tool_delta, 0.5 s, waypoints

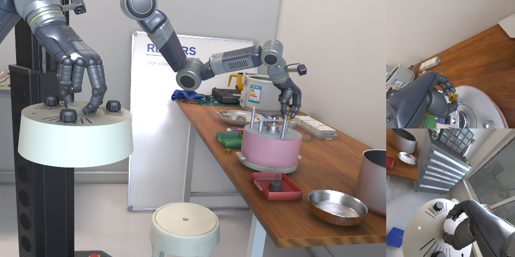R -189 154 632, 0 100 0, 89 0 -45, 32, tips 14 23 124, 23 69 125, 6 71 125, -10 43 56, -22 42 51. L 355 273 1220, 0 100 0, -78 0 -62, 18, tips 15 -30 124, 24 -63 125, 7 -64 125, -10 -41 66, -22 -39 60. Base. Camera 460, 2 28 96, 100 -9 0

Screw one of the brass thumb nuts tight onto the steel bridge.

R500500500500500500485t503527492i498488497m500487496r500500500l501499501 L499502500500500526483t500493498i500503499m499505498r500500495l501500497 B500500500
